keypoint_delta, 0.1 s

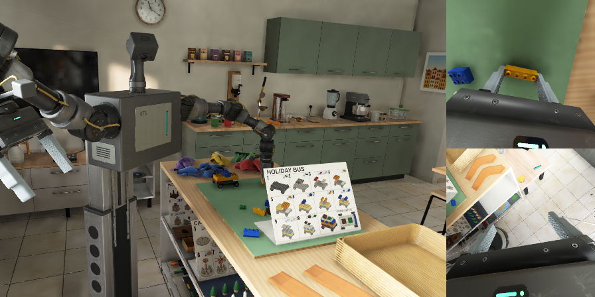R -292 212 547, 55 83 0, -8 6 -100, 110. L 266 665 1826, 0 100 0, -2 0 100, 62. Base. Camera 702, 1 26 97, 100 -5 0

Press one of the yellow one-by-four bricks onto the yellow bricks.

R499500500 L480464498496500490502500510 B500500500
